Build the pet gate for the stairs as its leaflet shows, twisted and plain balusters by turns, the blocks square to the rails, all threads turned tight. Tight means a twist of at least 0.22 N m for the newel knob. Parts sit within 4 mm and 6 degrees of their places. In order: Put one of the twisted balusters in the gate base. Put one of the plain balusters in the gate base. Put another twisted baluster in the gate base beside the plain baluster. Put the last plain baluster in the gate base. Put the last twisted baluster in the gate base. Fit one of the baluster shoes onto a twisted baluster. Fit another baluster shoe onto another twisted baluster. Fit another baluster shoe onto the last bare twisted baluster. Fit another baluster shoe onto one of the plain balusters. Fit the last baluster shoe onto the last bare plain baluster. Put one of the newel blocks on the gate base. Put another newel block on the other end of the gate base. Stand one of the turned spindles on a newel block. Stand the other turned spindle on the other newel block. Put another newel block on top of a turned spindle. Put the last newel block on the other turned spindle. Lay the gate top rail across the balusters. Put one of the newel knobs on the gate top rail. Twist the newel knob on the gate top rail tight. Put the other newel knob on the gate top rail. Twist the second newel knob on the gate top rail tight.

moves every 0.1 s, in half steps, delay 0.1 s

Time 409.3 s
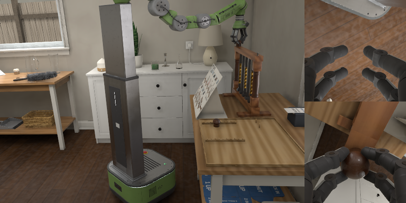C519 R652563746500600500404500471015t519485645i518516646m482517646r482482646e581523723 L431703792474593476454466418020t518518646i518482646m482482646r482518646e446581763

R498496504501612498500
R499496502500614500500e503500504
R499496502500614500500e501494503
R499496502500614500500e501494503
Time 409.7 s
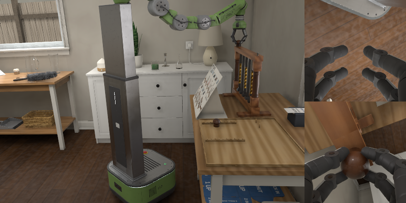C519 R652563746500600500414500552015t519485645i518516645m482517646r482483646e582525723 L430703792474593476454466418020t518518646i518482646m482482646r482518646e446581763

R499496502501614498500e501498503
R499496502501614498500
R499496502500612500500e501496503 Le500502500
R499496502500614500500
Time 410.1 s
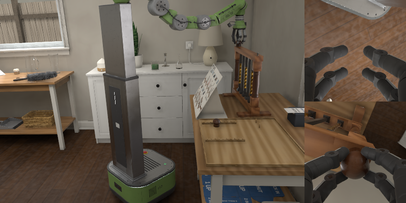C519 R651563746501600501481500598015t519485645i518516645m482517646r482482646e582525723 L430703792474593476454466418020t518518646i518482646m482482646r482518646e446581763

R499496502500614500500e502494501 Le500502500
R500496500500614500500
R500496500500614500500e502494501 Le500502500
R498496499501614498500
